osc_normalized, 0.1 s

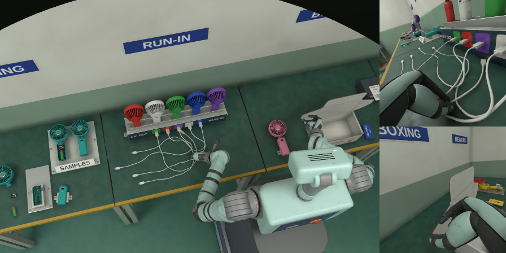R 392 -248 255, 75 25 -62, 31 -95 -1, 14, tips 13 21 105, 13 58 105, 6 37 62. L 416 287 12, 47 -3 -88, -6 -100 0, 0, tips 13 -31 104, 14 -45 106, 5 -37 62. Base. Camera -229 516 1894, 39 -11 -91, -23 -97 2

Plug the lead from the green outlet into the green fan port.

[0.000, 0.000, 0.000, 0.000, 0.000, 0.000, 0.65, 0.000, 0.000, 0.000, 0.000, 0.000, 0.000, 0.000, 0.000, 0.000, 0.000, 0.000, 0.000, 0.000, 0.000, 0.000, 1.00, 0.000, -0.007, 0.000, 0.000, 0.000, 0.000, 0.000, 0.000, 0.000, 0.000, 0.000, 0.000]
